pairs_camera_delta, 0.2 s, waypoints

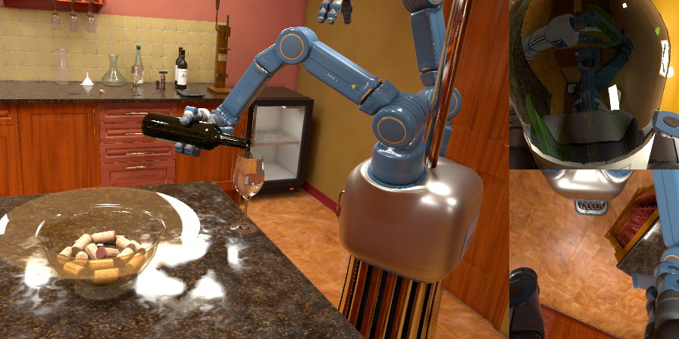R 242 -445 1404, -9 94 33, -57 23 -79, 115, tips 0 -72 116, 15 70 117, -15 70 117. L -177 -92 1248, -41 27 -87, 7 -94 -33, 47, tips 0 36 115, 16 -33 117, -15 -33 117. Camera 576, 9 -94 -33

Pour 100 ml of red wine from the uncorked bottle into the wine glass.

R: position x=+1 y=+0 z=+0 rotation rx=+0.0 ry=+0.0 rz=+0.1 | L: position x=+2 y=-4 z=-2 rotation rx=+0.9 ry=-0.2 rz=+0.8 grip=-15 thumb thumb_x=+0 thumb_y=-21 thumb_z=-7 index index_x=-1 index_y=+20 index_z=-8 middle middle_x=-1 middle_y=+21 middle_z=-8
